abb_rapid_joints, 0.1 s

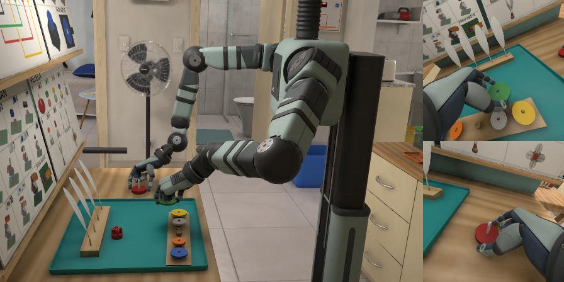R joints 93 3 0 88 -27 37 13, 543 -110 816, 12 56 -82, 98 -21 0, 35, tips 13 7 105, 12 71 105, 6 38 53, -8 35 47. L joints 35 58 105 126 10 59 -58, 426 137 880, 15 -42 -89, -95 -32 -1, 27, tips 13 -12 105, 13 -66 105, 6 -38 53, -8 -37 46. Torso joints 818. Base. Camera 325 1257 1364, -1 -96 -27, -100 0 4
T_ROB_R: MoveAbsJ [93.0,3.4,0.2,87.9,-26.8,37.4,12.7], vmax, fine, tool0;
T_ROB_R: g_MoveTo 34.8;
T_ROB_R: Set_thumb [12.8,6.9,104.6];
T_ROB_R: Set_index [12.0,70.8,105.1];
T_ROB_R: Set_middle [5.5,37.7,53.3];
T_ROB_R: Set_ring [-8.2,35.4,47.2];
T_ROB_L: MoveAbsJ [35.5,57.9,104.8,126.0,9.5,59.3,-58.0], vmax, fine, tool0;
T_ROB_L: g_MoveTo 27.1;
T_ROB_L: Set_thumb [13.1,-12.1,104.8];
T_ROB_L: Set_index [12.9,-66.0,105.4];
T_ROB_L: Set_middle [5.5,-37.7,53.2];
T_ROB_L: Set_ring [-8.4,-36.5,46.4];
Set_torso [818.5];
Set_base [0.0,0.0,0.0];

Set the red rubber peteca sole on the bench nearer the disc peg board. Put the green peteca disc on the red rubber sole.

T_ROB_R: MoveAbsJ [95.8,5.0,-3.4,90.8,-32.6,36.3,9.1], vmax, fine, tool0;
T_ROB_R: g_MoveTo 39.4;
T_ROB_R: Set_thumb [12.8,2.9,104.6];
T_ROB_R: Set_index [12.0,74.8,105.1];
T_ROB_R: Set_middle [5.5,37.7,58.3];
T_ROB_R: Set_ring [-8.2,34.4,51.2];
T_ROB_L: MoveAbsJ [38.4,46.7,108.4,119.9,22.1,62.2,-52.6], vmax, fine, tool0;
T_ROB_L: g_MoveTo 11.9;
T_ROB_L: Set_thumb [13.6,-24.2,103.5];
T_ROB_L: Set_index [13.9,-54.4,103.2];
T_ROB_L: Set_middle [5.5,-37.2,53.4];
T_ROB_L: Set_ring [-8.4,-36.6,46.3];
Set_torso [819.9];
Set_base [0.0,0.1,0.0];
